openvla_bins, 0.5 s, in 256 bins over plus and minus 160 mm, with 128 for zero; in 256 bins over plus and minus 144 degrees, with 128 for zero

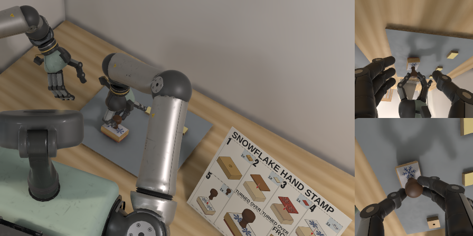R -191 6 1911, -11 63 77, 69 -51 51, 23, tips 0 -21 142, 23 15 143, 0 20 145, -23 95 136. L -331 -99 1901, 41 76 51, 49 -65 57, 68, tips 0 44 145, 23 -42 147, 0 -42 146, -23 -42 147. Base. Camera 1603, 10 -62 -78

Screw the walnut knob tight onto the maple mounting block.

126 130 129 126 141 144 16 128 127 129 128 128 128 128 127 128 128 126 129 128 128 128 128 128 128 137 128 128 128 128 128 128 128 128 128 128 128 128 128 128 128
